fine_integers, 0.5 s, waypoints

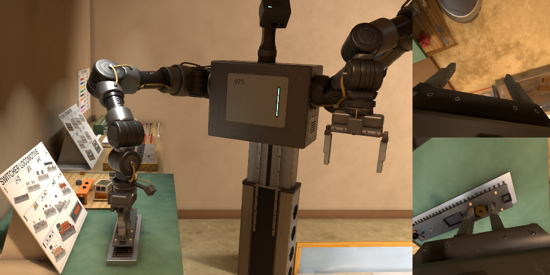R 534 -239 71, 0 0 -100, 93 36 0, 31. L 440 366 349, 0 0 -100, 0 100 0, 110. Base. Camera 1477 489 605, -88 -44 -21, -45 89 4
53433,-23860,7110,17699,25909,-1,3078,43964,36614,34895,7,-31412,-7,11000,0,0,0

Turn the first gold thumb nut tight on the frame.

53390,-23839,7098,13204,28530,-95,1478,43956,36663,34897,9,-31416,-1,11000,-5,-3,-4
